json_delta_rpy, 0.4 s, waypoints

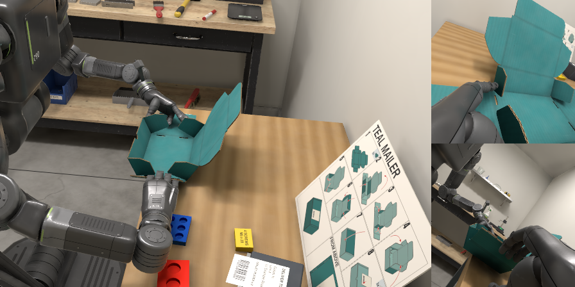R 407 -267 909, -4 73 -68, -5 68 73, 48, tips 15 15 124, 21 79 125, 4 78 125, -12 79 122, -28 81 110. L 372 90 875, 3 -86 -51, -100 -5 2, 96, tips 14 14 122, 24 -127 113, 4 -140 114, -10 -38 59, -21 -38 56. Base. Camera 536 -1087 1637, 0 83 -56, 100 5 8

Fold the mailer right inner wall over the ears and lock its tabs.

{"right": {"position": {"x": -4.4, "y": 61.9, "z": 2.5}, "rotation": {"roll": 2.5, "pitch": 0.2, "yaw": -0.1}, "index": {"index_x": 0.1, "index_y": 0.7, "index_z": 0.0}, "middle": {"middle_x": 0.0, "middle_y": -0.1, "middle_z": 0.0}, "ring": {"ring_x": 0.0, "ring_y": 0.1, "ring_z": 0.0}, "little": {"little_x": 0.1, "little_y": 0.2, "little_z": 0.0}}, "left": {"position": {"x": -0.4, "y": -0.4, "z": -4.0}, "rotation": {"roll": -0.9, "pitch": 0.5, "yaw": -0.2}, "index": {"index_x": 0.4, "index_y": -3.1, "index_z": -2.7}, "middle": {"middle_x": -0.6, "middle_y": 0.2, "middle_z": 0.2}, "ring": {"ring_x": -0.4, "ring_y": 0.8, "ring_z": 0.4}, "little": {"little_x": 2.0, "little_y": -0.4, "little_z": -5.4}}, "base": {"forward": 0.1, "left": -0.1, "turn_left": 0.0}}
